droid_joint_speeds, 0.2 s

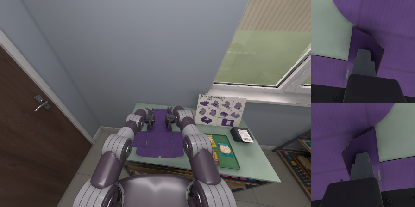R joints -6 77 9 49 -1 43 8, 600 -137 48, 3 0 -100, -4 -100 0, 0. L joints -15 75 18 37 -3 44 16, 607 48 51, 11 0 -99, -2 -100 0, 0. Torso joints 762. Base. Camera 27 -2 883, 73 -1 -69, -1 -100 0

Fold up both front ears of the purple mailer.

[-0.05, 0.27, -0.06, -0.22, 0.00, 0.01, 0.06, 1.00, -0.06, 0.36, -0.16, -0.24, -0.01, 0.04, 0.06, 1.00, 0.000, 0.000, 0.000, 0.00]
